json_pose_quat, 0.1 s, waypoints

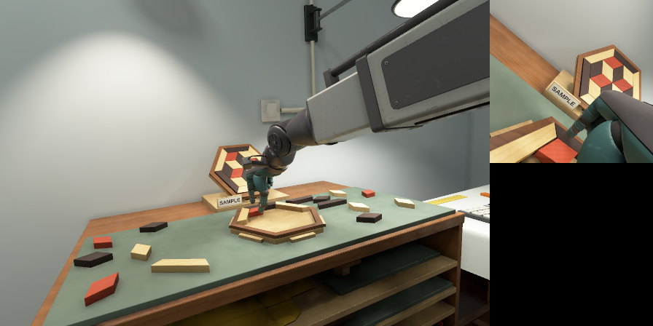R 744 -61 887, 20 -5 -98, 95 -21 21, 17, tips 15 18 122, 15 69 123, 7 33 71, -8 28 65, -17 31 56. Base. Camera 223 323 1077, 82 -56 -13, -57 -82 -6
{"arm": {"position": [0.744, -0.061, 0.887], "rotation": [0.081, 0.777, 0.621, 0.065], "gripper": 0.017, "thumb": [0.015, 0.018, 0.122], "index": [0.015, 0.069, 0.123], "middle": [0.007, 0.033, 0.071], "ring": [-0.008, 0.028, 0.065], "little": [-0.017, 0.031, 0.056]}, "base": [0.000, 0.000, 0.000]}

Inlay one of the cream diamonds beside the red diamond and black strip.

{"arm": {"position": [0.744, -0.086, 0.898], "rotation": [0.081, 0.776, 0.622, 0.065], "gripper": 0.030, "thumb": [0.015, 0.011, 0.122], "index": [0.015, 0.081, 0.123], "middle": [0.007, 0.034, 0.080], "ring": [-0.008, 0.029, 0.071], "little": [-0.018, 0.031, 0.064]}}
